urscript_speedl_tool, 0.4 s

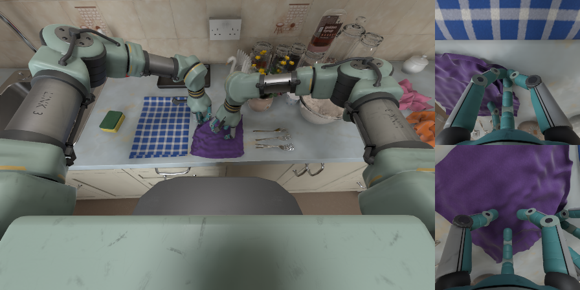R 23 559 387, -17 98 0, -49 -9 87, 38, tips 0 -27 147, 23 14 146, -23 14 147. L -66 560 454, 6 100 0, -52 3 85, 0, tips 0 5 148, 7 -5 147, -6 -3 148. Base. Head 0 60. Camera 1486, 0 87 50, 100 0 0

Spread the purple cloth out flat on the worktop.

speedl(in_tool([0.000, 0.000, 0.000, 0.00, 0.00, 0.00]), a=5) # right
rq_move(227) # right
set_thumb([0.000, 0.032, -0.014]) # right
set_index([-0.034, -0.021, -0.016]) # right
set_middle([0.035, -0.021, -0.016]) # right
speedl(in_tool([0.000, 0.000, -0.002, 0.00, 0.00, 0.00]), a=5) # left
rq_move(154) # left
set_thumb([0.000, 0.000, 0.000]) # left
set_index([0.000, 0.000, 0.000]) # left
set_middle([0.000, 0.000, 0.000]) # left
set_base([0.000, 0.000, 0.000])
set_head([0.00, 0.00])
